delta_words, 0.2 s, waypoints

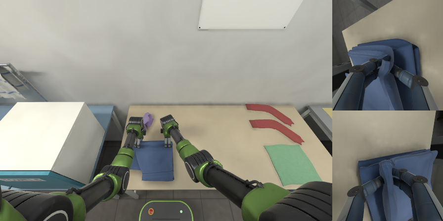R 10 924 413, 1 87 -49, 1 -49 -87, 3, tips 0 -8 142, 12 13 146, -12 13 146. L -195 922 408, -14 87 -47, 25 49 84, 1, tips 0 8 141, 12 -10 145, -12 -10 145. Base. Head 0 52. Camera 1760, 0 78 62, 100 0 0

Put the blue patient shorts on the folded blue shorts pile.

R right 2 up 2 away 8 ccw 1 close 3t500519489i500481491m500478490 L up 2 away 6 tipaway 0 close 1t500480489i500519491m500518491 B500500500 E501500
